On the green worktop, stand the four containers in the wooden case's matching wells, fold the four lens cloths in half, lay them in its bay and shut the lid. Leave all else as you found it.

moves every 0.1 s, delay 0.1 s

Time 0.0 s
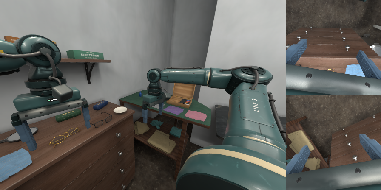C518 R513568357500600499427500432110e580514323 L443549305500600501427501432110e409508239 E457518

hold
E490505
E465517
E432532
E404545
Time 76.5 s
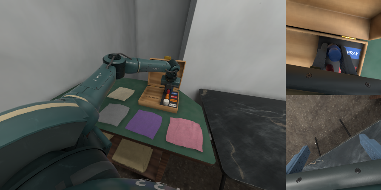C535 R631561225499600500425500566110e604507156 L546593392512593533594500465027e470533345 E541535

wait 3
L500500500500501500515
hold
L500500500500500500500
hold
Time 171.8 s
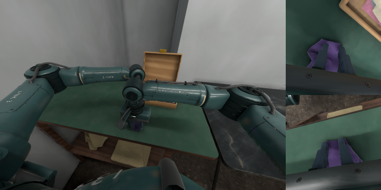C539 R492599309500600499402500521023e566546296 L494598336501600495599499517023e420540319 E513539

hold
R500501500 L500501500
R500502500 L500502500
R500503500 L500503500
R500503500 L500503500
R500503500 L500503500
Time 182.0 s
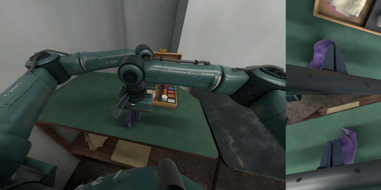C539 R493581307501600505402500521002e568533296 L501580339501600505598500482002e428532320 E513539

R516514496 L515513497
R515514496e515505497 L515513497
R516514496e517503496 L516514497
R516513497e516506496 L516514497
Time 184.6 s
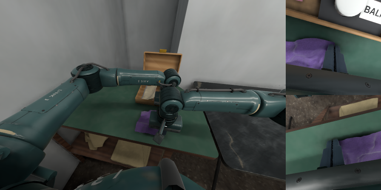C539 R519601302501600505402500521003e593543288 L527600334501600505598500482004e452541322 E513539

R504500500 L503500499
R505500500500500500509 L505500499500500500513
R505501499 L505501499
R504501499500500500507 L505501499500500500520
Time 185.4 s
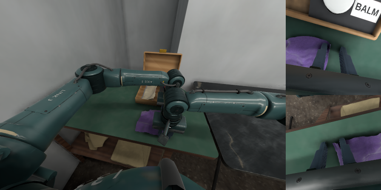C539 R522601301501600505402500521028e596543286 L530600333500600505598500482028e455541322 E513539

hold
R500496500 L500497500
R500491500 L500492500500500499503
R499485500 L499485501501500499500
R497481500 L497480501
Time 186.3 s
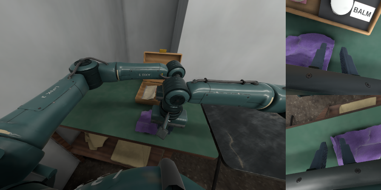C539 R520591302501600507402500521028e594538287 L528591334501600507598500482031e452537322 E513539

R481488504504500499500 L482489504503502499500
R481489504504500499500 L482489503503502499500
R483490503 L483490503
R487492502503500500500 L486492503502501500500
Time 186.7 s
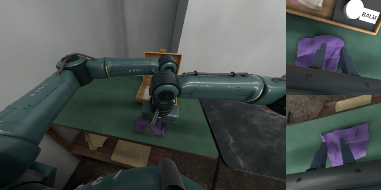C539 R512586303503599512402500521028e586534291 L520585335503599511598499480031e444534322 E513539

R491495502 L491495502502501500500
R494497501501500500500 L494497501
R497498500
hold
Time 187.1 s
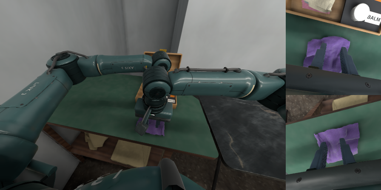C539 R508584304503599515402500521028e581532292 L516583336504599514598500479031e439532322 E513539

hold
hold
R500504501500500500508 L496502499497500501495
R499507502499500500519 L492504497494500501500
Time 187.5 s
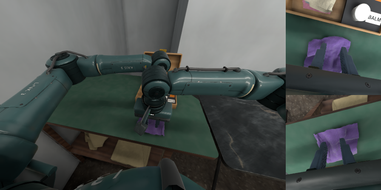C539 R508584304503599515402500521029e581532292 L515583336503599513598500478030e439532322 E513539

R499511503497500500500 L486508495490500502494
R498515504496500501518 L482511493487500503500
R498517505495500501500 L481512493486499503494
R498517505495500501516 L482513493486499503500
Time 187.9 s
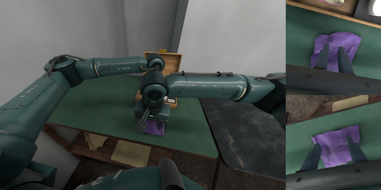C539 R507589305502599511402500521060e581535293 L509587334500600498598500479016e436535322 E513539

R498516504496500501500 L484515493489500503495
R498515504496500501510e498508501 L487517494492500502500
R498513503497500501500e499506501 L490516495494500502500
R499511503497500501503e499504501 L492513497495500501500
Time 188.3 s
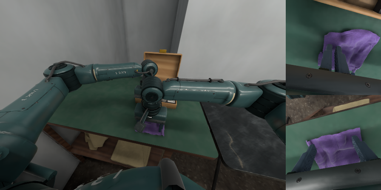C539 R506596307501600504402500521079e580540293 L503594331496598482598500479008e432540322 E513539

R500508502e498506500 L495510498
R499504501499500500500e499502501 L497506499498500500500
Re499500500 L498503499499500501503
L499501500500500500497
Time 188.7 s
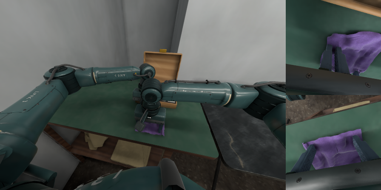C539 R506598308501600501402500521082e580541294 L501597330496597478598500479008e431543321 E513539

L500500500500500500497
L500500500
hold
hold
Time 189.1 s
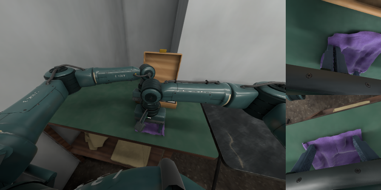C539 R506599308501600501402500521082e579541294 L501597330495597478598500479004e431543321 E513539

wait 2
R500501500 L500501500
R500502500 L500502500
R500503500 L500503499
hold
R500502500 L500502500
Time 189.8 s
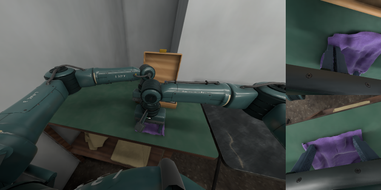C539 R506599308501600501402500521082e579542294 L501598330495597478598500479004e431543321 E513539

R500502500 L500502500
R500502500 L500502500
R500502501 L500502499
R500502501 L500502499
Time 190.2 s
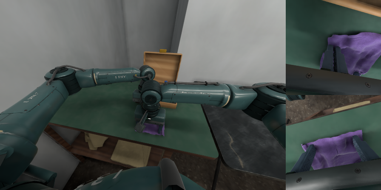C539 R506600308501600501402500521082e579542294 L501598330495597478598500479004e431544321 E513539

R500502500500500500503 L500502500
R500502500500500500503 L500502502
R500502500500500500505 L500503504
R500502500 L499502505
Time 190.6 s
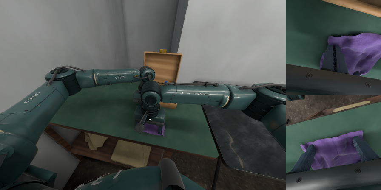C539 R506601308501600501402500521082e579543294 L501599330495597478598500479004e431544321 E513539

R501502500500500500508 L499502506
R500502500 L500503506
R500502500500500500503 L500503507
L500503508
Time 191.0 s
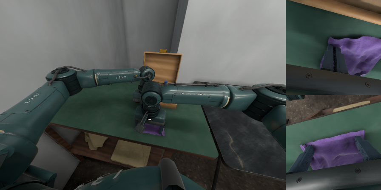C539 R506601308500600502402500521090e580543294 L501600332495597478598500479004e431544322 E513539

R500503500499500500503 L500503508
R500502500 L500504508
L499503507
L499503506
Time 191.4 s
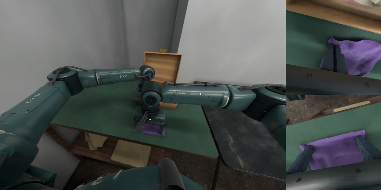C539 R506601308500600501402500521095e580543294 L501600335495597478598500479004e432544322 E513539

L500503506
L500503504
R501502500500500500503
R501502500500500500503
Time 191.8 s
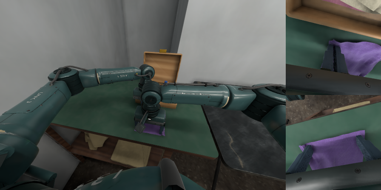C539 R506601308500600501402500521095e580543294 L501600336495597477598500479004e433544322 E513539

hold
hold
hold
R501502500500500500497
hold
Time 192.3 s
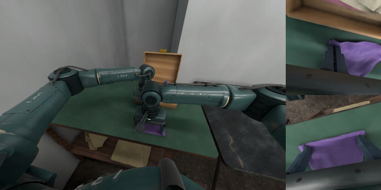C539 R506601308500600501402500521097e580543294 L501600336495597478598500479004e433544322 E513539

hold
hold
R500499500 L500498501501500500504
R500495500500500500497 L500493501501500500505
R500490500 L502485501501500500500
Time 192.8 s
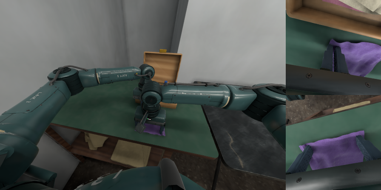C539 R506601308500600501402500521092e580543293 L501599336495597478598500479008e433544322 E513539

R500486500501500500494 L505480501503500499508
R501485499502500499500 L511483501508500498500
R501486498503500499494 L516488501512500498508
R502487498505500499500 L521492501514500497500
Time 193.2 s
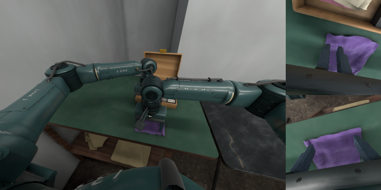C539 R506595307501600503402500521082e580540293 L504592337497599486598500479020e433540322 E513539

R503489498506500499494 L522494502515500496504
R502491498505500499500 L520496502514500497500
R502493498505501499494 L516497501512500498500
R502495498504500499500 L512497501508500498500
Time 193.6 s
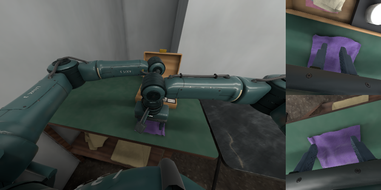C539 R507590307502599511402500521069e581536293 L513589338501600507598500479028e437537322 E513539

R502497498503500499494 L508498501505500499500
L504499501503500499500
R500500500501500500494 L501500500501500500503
R500500500500500500500
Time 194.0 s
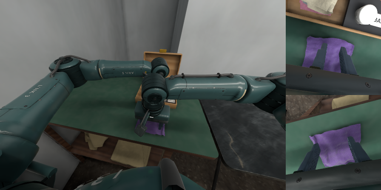C539 R508589306504599515402500522057e581535293 L515589338503599514598500479028e439536322 E513539

R500500500500500500494
hold
R500501500500500500494
hold
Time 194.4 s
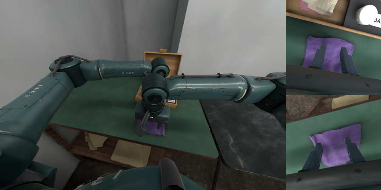C539 R508589306503599515402500522045e581535293 L515589338503599514598500479031e439535322 E513539

R500500500500500500494
hold
R500500500500500500494
hold
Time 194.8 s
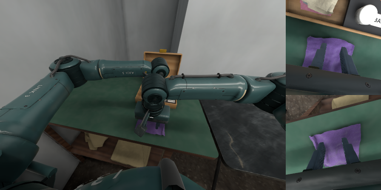C539 R508589306503599515402500522033e581535293 L515589338503599514598500479031e439536322 E513539

R500501500 L500501500
R500504501 L500504500
R500508502 L500508500
R500513503 L500513501
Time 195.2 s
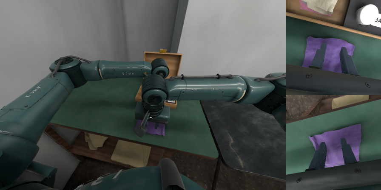C539 R508591306503599515402500522031e581535293 L515590338503599514598500479031e439536322 E513539

R500516503 L500516501500501499500
R500516503 L500516501
R499513502 L499513501
R500509501 L499508501
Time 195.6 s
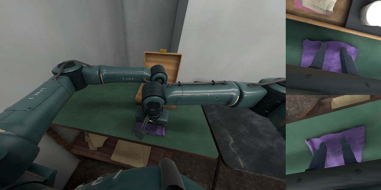C539 R507597307503599515402500522031e581539293 L515596338503599514598500478031e439539322 E513539

R500505501 L500505500499500500500
hold
hold
L500500500
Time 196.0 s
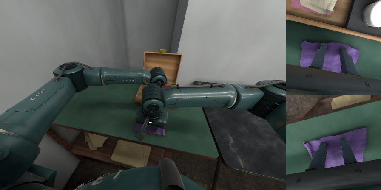C539 R507599308503599515402500522031e581540293 L515598338503599513598500478031e439541322 E513539

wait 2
R500501500 L500501500
R500502501 L500503500
R500503501 L500503501
R500503500 L500503501500500500497
R500503500 L500503500
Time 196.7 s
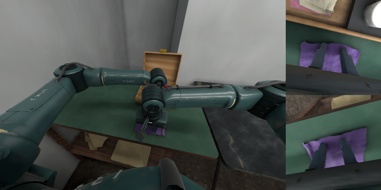C539 R507600308503599515402500522031e580540293 L515599339503599513598499478031e439541322 E513539

R500503500 L500503500
R500503501500500500497 L500503501
R500503501500500500505 L500504501500500500497
R501503500
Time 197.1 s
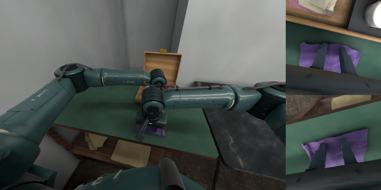C539 R507601308503599515402500522028e580541293 L515600339503599513598499478025e439542323 E513539

R501503500
L500503500
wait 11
R501502500
hold
R501503500500500500497
R501503500500500500509
hold
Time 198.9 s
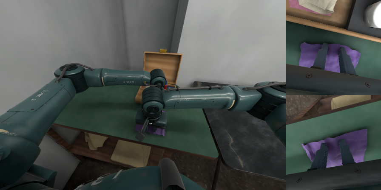C539 R507601308503599516402500521024e581541293 L515600339503599513598500478025e439542323 E513539

R500503500499500500497 L500504500500500500497
hold
L500503500500500500497
hold
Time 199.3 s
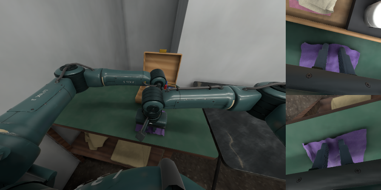C539 R507601308503599515402500522022e581541293 L515600339503599514598500478023e439542323 E513539

R501503500500500500495 L500503500500500500497
hold
R500502500
L500504501
R500503500500500500495 L500504500500500500495
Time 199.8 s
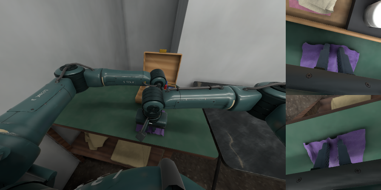C539 R507601308503599515402500522018e581541293 L515600339504599514598499478018e439542323 E513539

L500503500
hold
hold
R500503500500500500496 L499504500500500500496
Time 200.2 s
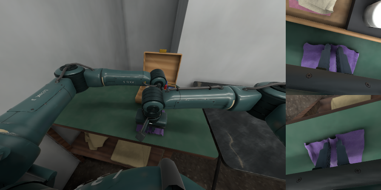C539 R507601308503599515402500522014e581541293 L515600339504599514598499478014e439542323 E513539

hold
R501503500500500500497 L499503500499500500497
hold
R500502500
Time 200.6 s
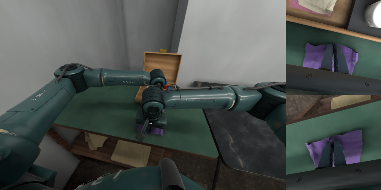C539 R507601308503599516402500521006e581541293 L515600339504599514598499478006e439542322 E513539

L500504500
R500503500499500500497 L500504500500500501497
hold
L500503501
hold
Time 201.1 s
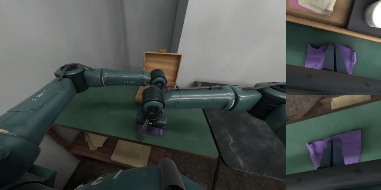C539 R507601308503599515402500522002e581541293 L515600339503599514598500478002e439542323 E513539

L499503500500500500497
hold
hold
L500503501500499500504
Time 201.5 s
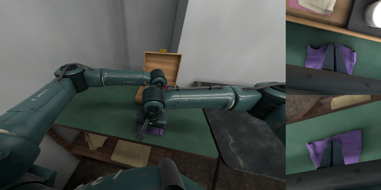C539 R507601308503599515402500521002e581541293 L515600339503599514598500478002e439542323 E513539

hold
hold
hold
hold
R500496500500500499500 L499497501500501500500
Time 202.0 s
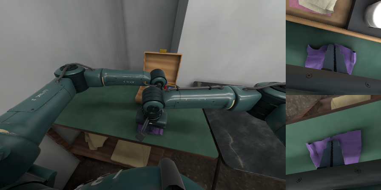C539 R507601308503599515402500521002e581541293 L515600339503599514598500479002e439542323 E513539

R499488500500501499500 L498489501
R497477501 L497477502500501500500
R496469501 L496469502
R495467502 L495467503
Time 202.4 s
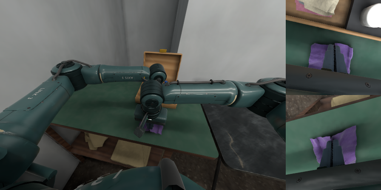C539 R507594309504599515403500522002e580539293 L514593339504599513597500477002e438539322 E513539

R494469504 L494469505
R490474509501499501500 L490474510501499499500
R487480515502499502500 L487481515502499498500
R483486520503500502500 L483487520502500497500
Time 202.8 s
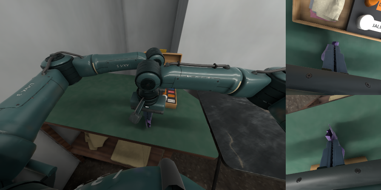C539 R503581312503599516402499522002e577532294 L511580342505599514598499478002e435533322 E513539

R481490524503500503500 L481489524502500496500
R479492525503500503500 L479491526503500496500
R479492526504500503500e483493502 L479492526503499496500
R479492526504500503500e481494502 L479492527503499496500
